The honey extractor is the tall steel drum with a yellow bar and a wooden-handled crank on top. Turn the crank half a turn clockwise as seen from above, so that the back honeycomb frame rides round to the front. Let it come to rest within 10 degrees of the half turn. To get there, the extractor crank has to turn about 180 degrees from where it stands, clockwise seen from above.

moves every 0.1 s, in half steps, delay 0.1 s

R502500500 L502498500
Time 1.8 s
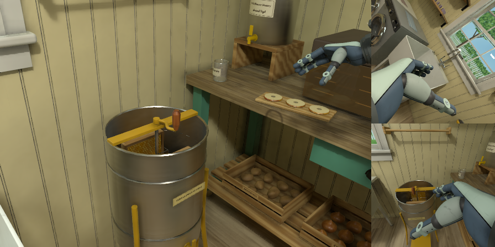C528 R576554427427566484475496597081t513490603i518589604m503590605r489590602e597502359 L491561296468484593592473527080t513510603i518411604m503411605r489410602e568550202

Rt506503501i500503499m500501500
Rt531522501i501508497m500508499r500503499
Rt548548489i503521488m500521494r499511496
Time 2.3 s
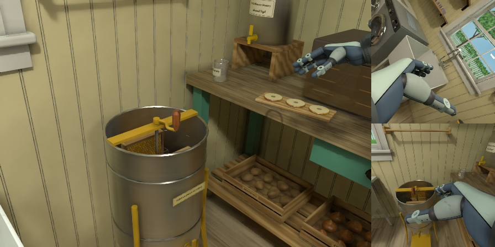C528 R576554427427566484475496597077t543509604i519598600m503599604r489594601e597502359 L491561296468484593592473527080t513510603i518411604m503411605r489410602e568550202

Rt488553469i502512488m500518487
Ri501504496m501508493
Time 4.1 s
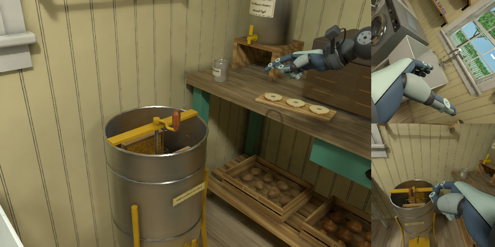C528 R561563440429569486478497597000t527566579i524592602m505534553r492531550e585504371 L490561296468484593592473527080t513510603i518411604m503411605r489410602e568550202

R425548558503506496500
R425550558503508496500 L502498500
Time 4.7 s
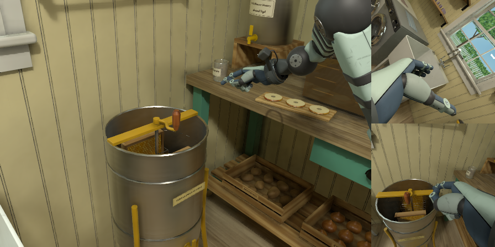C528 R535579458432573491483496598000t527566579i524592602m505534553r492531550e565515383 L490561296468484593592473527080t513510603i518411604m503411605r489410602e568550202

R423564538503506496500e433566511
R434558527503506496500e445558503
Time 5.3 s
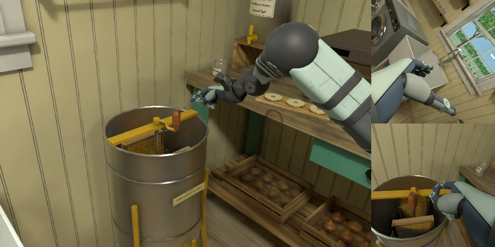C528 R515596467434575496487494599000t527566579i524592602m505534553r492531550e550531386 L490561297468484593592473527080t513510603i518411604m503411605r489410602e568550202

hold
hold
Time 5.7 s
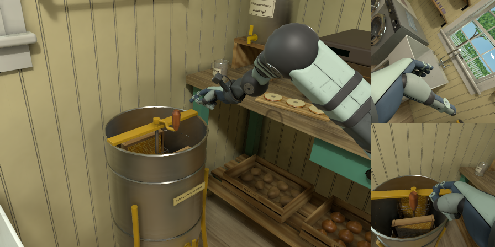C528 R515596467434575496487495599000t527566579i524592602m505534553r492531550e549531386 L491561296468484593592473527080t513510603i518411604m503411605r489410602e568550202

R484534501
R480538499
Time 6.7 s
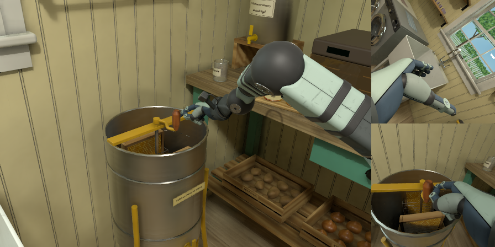C528 R506607463434575496487494599000t527566579i524593602m505534553r492531550e544538383 L491561296468484593592473527080t513510603i518411604m503411605r489410602e568550202

R464500472502500500500
R454502470504500501500
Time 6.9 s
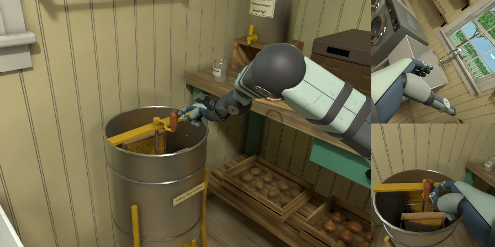C528 R504607460434575496487495599000t527566579i524593601m505534553r492531550e543538379 L491560297468484593592473527080t513510603i518411604m503411605r489410602e568550202

R446502475506502501500
R438502481508502501500i501499501
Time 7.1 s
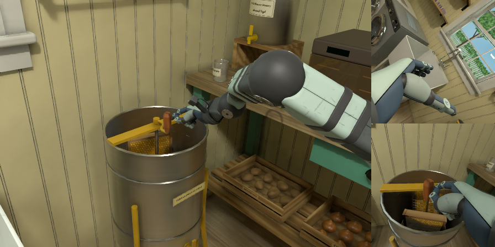C528 R499607457434575497488493599000t527566579i524593601m505534553r492531550e542540375 L491561296468484593592473527080t513510603i518411604m503411605r489410602e568550202

R437504491510502504500
R437506499511502504500
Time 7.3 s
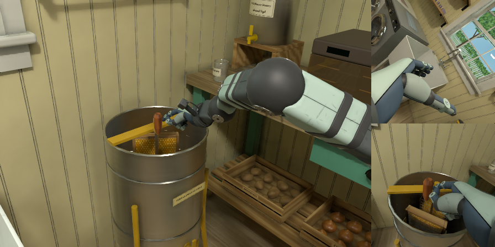C528 R492608455434575500488490599000t527566579i524593602m505534553r492531550e540542371 L491561296468484593592473527080t513510603i518411604m503411605r489410602e568550202

R436504509511502504500
R438504518512502502500i500501499e483544505
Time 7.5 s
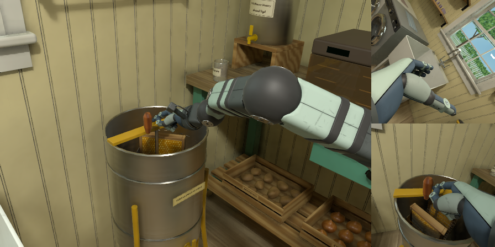C528 R485608455433574503489486598000t527566579i524593602m505534553r492531550e539545370 L491561296468484593592473527080t513510603i518411604m503411605r489410602e568550202

R442506529514502502500
R447506536514504502500i500499500
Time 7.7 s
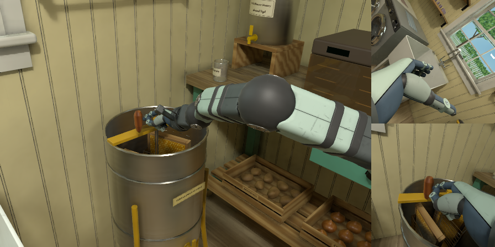C528 R478609457432573506490482598000t527566579i524593602m505534553r492531550e537549370 L491561296468484593592473527080t513510603i518411604m503411605r489410602e568550202

R452504545512504502500
R459504550512502502500
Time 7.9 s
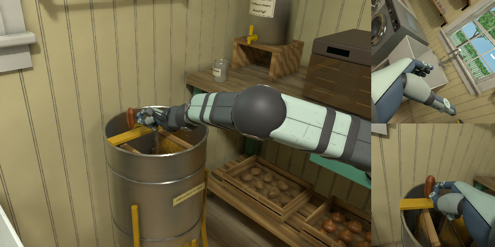C528 R472609460432572511491477597000t527566579i524593601m505534553r492531550e536554373 L490561296468484593592473527080t513510603i518411604m503411605r489410602e568550202

R468504555512502502500
R476502557510502500500
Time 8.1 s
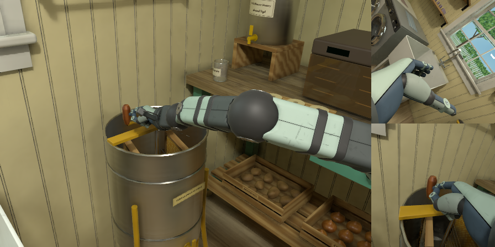C528 R467610465431571515492473596000t527566579i524592602m505534553r492531550e535558378 L491561296468484593592473527080t513510603i518411604m503411605r489410602e568550201

R484500556510502500500
R493500554508502501500i500501500
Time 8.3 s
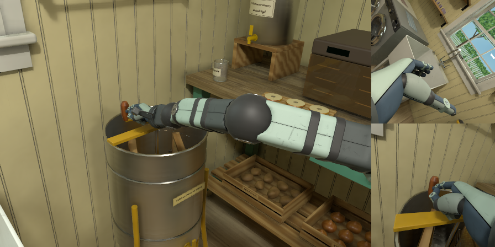C528 R463611472432571518493470595000t527566579i524591602m505534553r492531550e535562383 L491561296468484593592473527080t513510603i518411604m503411605r489410602e568550201

R500502549506502501500
R502500545504502501500
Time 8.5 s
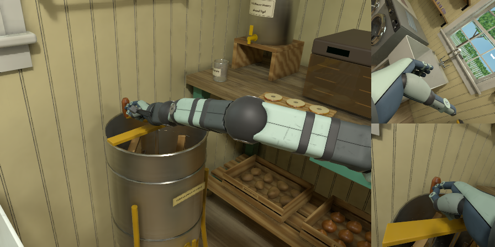C528 R462611477432570520494467594000t527566579i524592602m505534553r492531550e536565389 L491561296468484593592473527080t513510603i518411604m503411605r489410602e568550201

R507498542504500501500
R510500536
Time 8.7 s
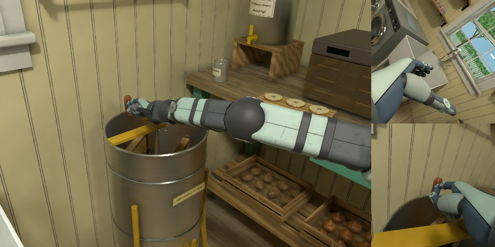C528 R462611483432570522495465594000t527566579i524592602m505534553r492531550e537568394 L491561296468484593592473527080t513510603i518411604m503411605r489410602e568550201

R513498533
R513498529
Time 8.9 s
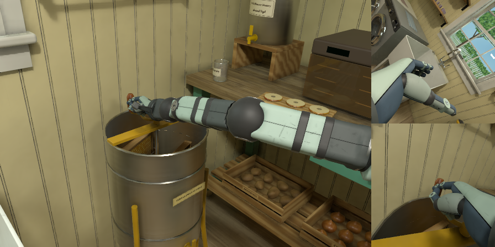C528 R463611487432570522494464593000t527566579i524592602m505534553r492531550e539569398 L491561296468484593592473527080t513510603i518411604m503411605r489410602e568550201

R514498525
R515498519
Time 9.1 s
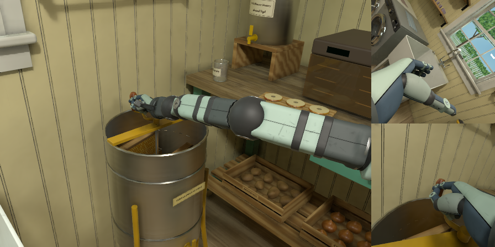C528 R464611490432570522494464593000t527566579i524592602m505534553r492531550e540570401 L491561297468484593592473527080t513510603i518411604m503411605r489410602e568550201

R514498515
R510496512
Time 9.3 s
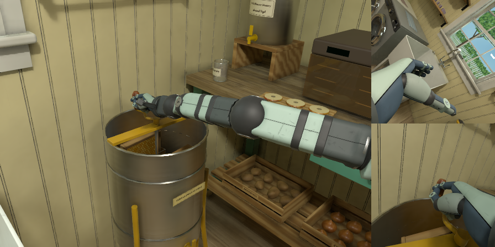C528 R465611492432570522494464593000t527566579i524592602m505534553r492531550e541571403 L491561297468484593592473527080t513510603i518411604m503411605r489410602e568550201

R509498510
R507498505
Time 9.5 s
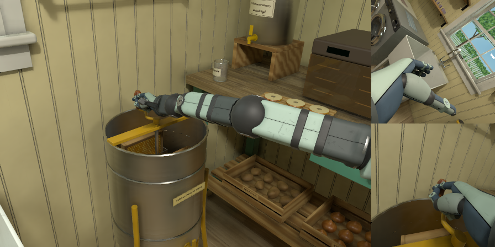C528 R466611494432570522494464593000t527566579i524592602m505534553r492531550e542571404 L491561297468484593592473527080t513510603i518411604m503411605r489410602e568550202

hold
R504496501
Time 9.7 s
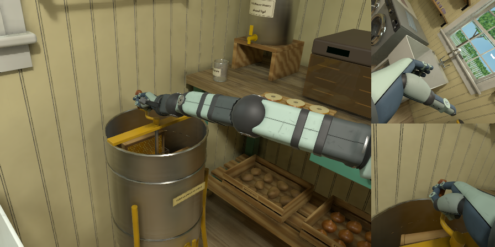C528 R466611495432570522494464593000t527566579i524592602m505534553r492531550e542571405 L491561297468484593592473527080t513510603i518411604m503411605r489410602e568550202

hold
hold
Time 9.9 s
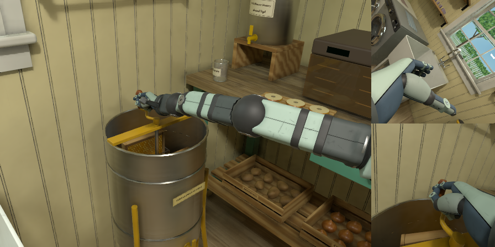C528 R467611495432570522494464593000t527566579i524592602m505534553r492531550e542571405 L491561297468484593592473527080t513510603i518411604m503411605r489410602e568550202

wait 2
Ri500501499
R505496497
hold
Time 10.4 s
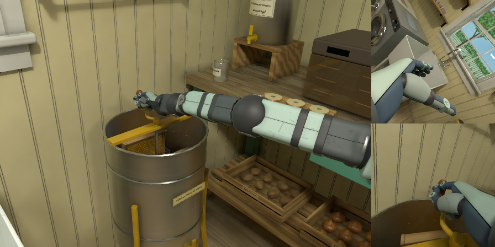C528 R467611495432570522494464593000t527566579i524592602m505534553r492531550e542571405 L491561297468484593592473527080t513510603i518411604m503411605r489410602e568550202

R505496497
hold
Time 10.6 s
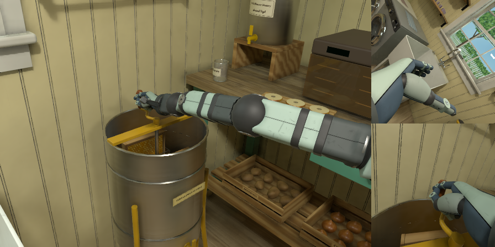C528 R467611495432569522494464593000t527566579i524592602m505534553r492531550e542570405 L491561297468484593592473527080t513510603i518411604m503411605r489410602e568550202

Ri500500501
R503498496e497510495
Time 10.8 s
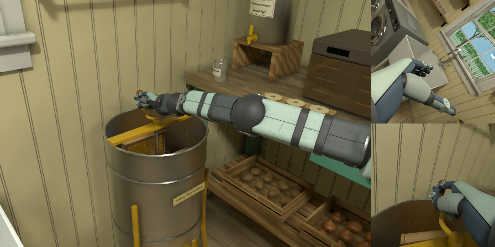C528 R467611495432570522494464593000t527566579i524593601m505534553r492531550e542570405 L491561297468484593592473527080t513510603i518411604m503411605r489410602e568550202

R504496489i500499500
R508490477500502500500
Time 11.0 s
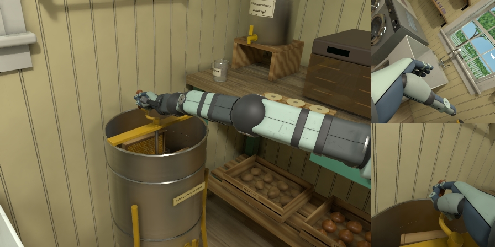C528 R467611495432569522494464593000t527566579i524593602m505534553r492531550e542571404 L491561297468484593592473527080t513510603i518411604m503411605r489410602e568550202

R522474465494508501500
R536460457487514502500
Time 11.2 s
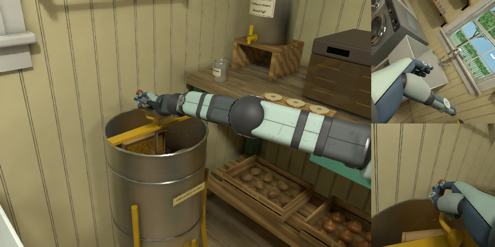C528 R468610493432569523495464593000t527566579i524592602m505534553r492531550e540569401 L491561297468484593592473527080t513510603i518411604m503411605r489410602e568550202

R549446448482520501500
R558436443475524502500
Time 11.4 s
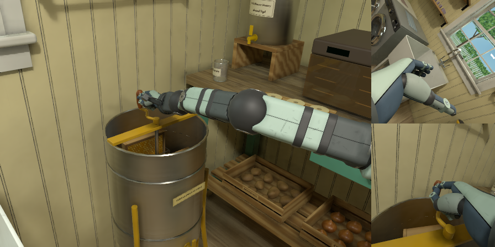C528 R471606489432570523500469595000t527566579i524592602m505534553r492531550e538562395 L490561297468484593592473527080t513510603i518411604m503411605r489410602e568550202

R563434440473526502500
R565440442473526502500
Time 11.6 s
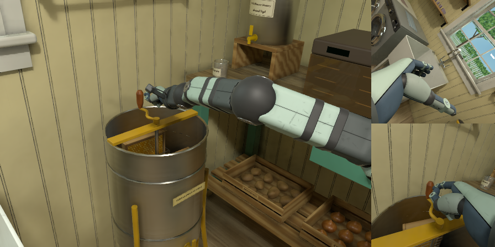C528 R477600483434571523508477597000t527566579i524592602m505534553r492531550e539552387 L491561296468484593592473527080t513510603i518411604m503411605r489410602e568550201

R555454451473526502500e519440450
R541470464476524500500
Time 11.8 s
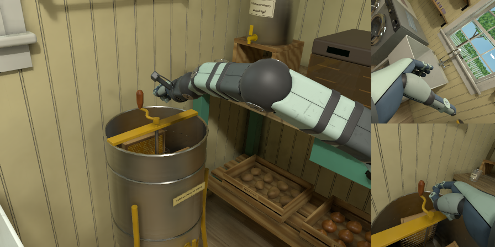C528 R484593477435573522518486597000t527566579i524592602m505534553r492531550e541543380 L491561296468484593592473527080t513510603i518411604m503411605r489410602e568550202

R521486481486514500500
hold
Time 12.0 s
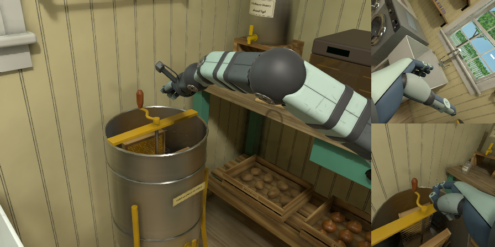C528 R489590472437574521527495596000t527566579i524592602m505534553r492531550e543538376 L491560296468484593592473527080t513510603i518411604m503411605r489410602e568550202

R502500500
hold
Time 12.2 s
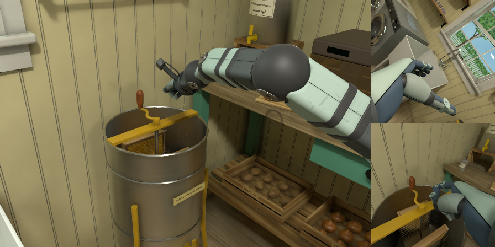C528 R490589472437575521529497596000t527566579i524592602m505534553r492531550e543537376 L491561296468484593592473527080t513510603i518411604m503411605r489410602e568550202

hold
hold
hold
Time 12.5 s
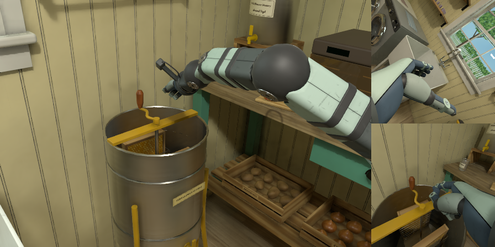C528 R490589472437575521528497596000t527566579i524592602m505534553r492531550e543537376 L491561296468484593592473527080t513510603i518411604m503411605r489410602e568550202

R502500502
hold
hold
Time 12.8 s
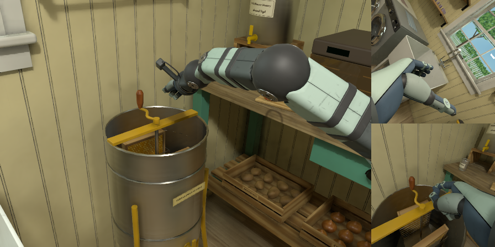C528 R490589472437575521528497596000t527566579i524592602m505534553r492531550e543537376 L491561296468484593592473527080t513510603i518411604m503411605r489410602e568550202

hold
Rt500498503m500500502
R502498500t499485515i498499501m500499512r500498505
Rt495463525i496498502m499511537r500500526
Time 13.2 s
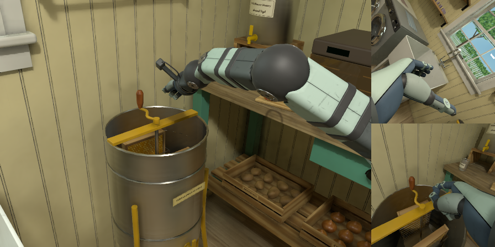C528 R490590472437575521528497596000t527565580i524592602m505534554r492531550e543537376 L491561296468484593592473527080t513510603i518411604m503411605r489410602e568550201

Rt490442523i494496503m499540548r499522548
Rt488442511i495497502m499549536r498553545
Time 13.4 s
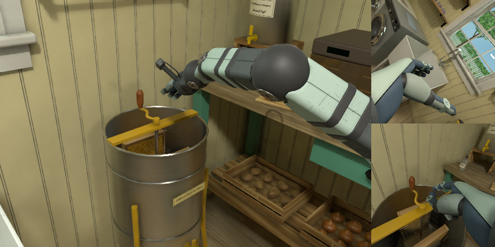C528 R490590472437575521528497596000t526552594i522592603m505532569r492528558e543537376 L491561296468484593592473527080t513510603i518411604m503411605r489410602e568550201

Rt490458500m500540515r498557525
Rt494477496m500521501
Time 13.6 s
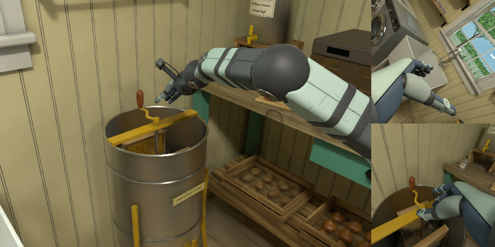C528 R490590472437575521528497596052t519512607i518590604m503565604r490550598e543537376 L491561296468484593592473527080t513510603i518411604m503411605r489410602e568550202

Rm500513499r500516498
Rr500506499
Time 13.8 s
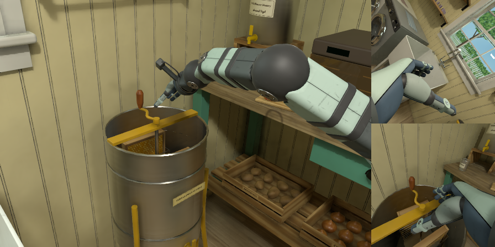C528 R490590472437575521528497596079t514494605i517589604m504582606r490584603e543537376 L491561296468484593592473527080t513510603i518411604m503411605r489410602e568550202

Rm500504500
hold
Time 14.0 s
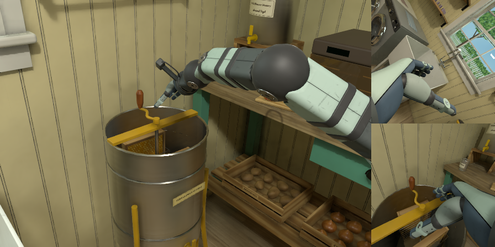C528 R490590472437575521528497596081t513490603i517589604m504589605r490589602e543537376 L491561296468484593592473527080t513510603i518411604m503411605r489410602e568550202

hold
hold
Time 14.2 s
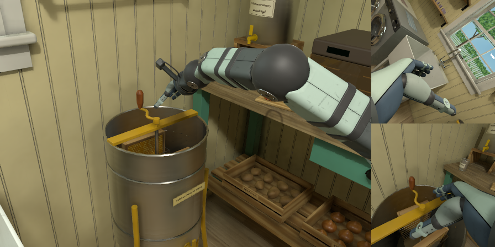C528 R490590472437575521528497596081t513490603i517589604m503590605r490590602e543537376 L491561296468484593592473527080t513510603i518411604m503411605r489410602e568550202

hold
hold
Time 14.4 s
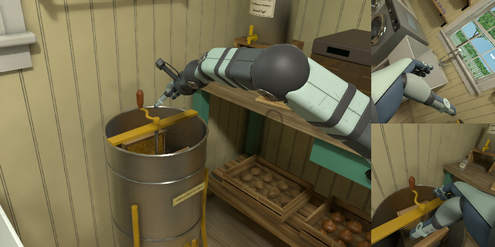C528 R490590472437575521528497596081t513490603i517589604m503590605r490590602e543537376 L491561296468484593592473527080t513510603i518411604m503411605r489410602e568550202

hold
hold
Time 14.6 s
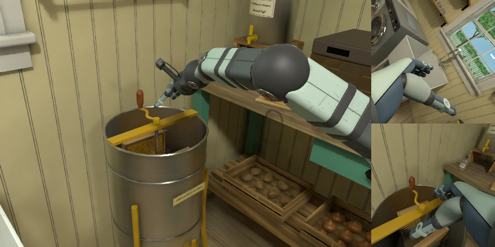C528 R490590472437575521528497596081t513490603i517589604m503590605r490590602e543537376 L491561296468484593592473527080t513510603i518411604m503411605r489410602e568550202

hold
hold
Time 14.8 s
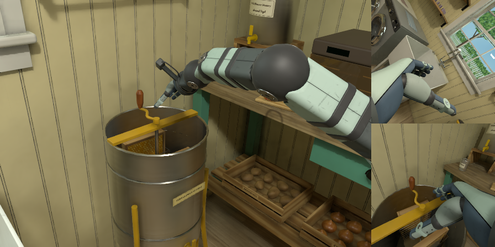C528 R490590472437575521528497596081t513490603i517589604m503590605r490590602e543537376 L491561296468484593592473527080t513510603i518411604m503411605r489410602e568550202

done
